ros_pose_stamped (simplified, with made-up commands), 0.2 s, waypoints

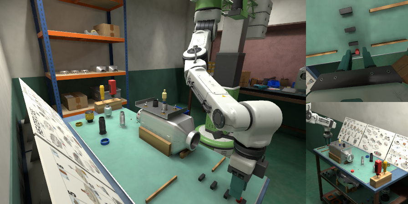R 782 415 49, -1 0 -100, -100 0 1, 34. Base. Camera 1186 484 407, -65 -70 -30, -74 68 2
pose: {position: {x: 0.7823, y: 0.4145, z: 0.0491}, orientation: {x: 0.708, y: -0.706, z: -0.002, w: 0.002}}
gripper: {position: 0.0336}
base: {forward: 0.0000, left: 0.0000, turn_left: 0.000}

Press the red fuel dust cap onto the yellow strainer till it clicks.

pose: {position: {x: 0.7832, y: 0.4141, z: 0.0372}, orientation: {x: 0.707, y: -0.707, z: 0.001, w: -0.002}}
gripper: {position: 0.0266}
base: {forward: -0.0001, left: 0.0004, turn_left: 0.000}
